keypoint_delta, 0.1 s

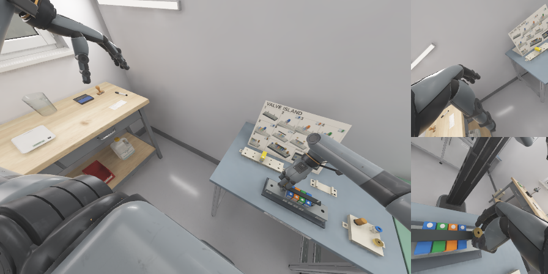R 376 610 267, -1 100 2, -89 0 -46, 26, tips 16 26 123, 26 69 125, 6 68 123, -13 40 64. L -295 167 420, 0 100 0, -51 0 -86, 96, tips 17 13 122, 29 -106 123, 6 -107 125, -18 -107 121. Base. Camera 720, 0 73 68, 100 0 0

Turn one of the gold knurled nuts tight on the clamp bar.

R499500501484500513520501486t501499500i500495500m500497501r500500503 L500500500499500499499500499 B500500500
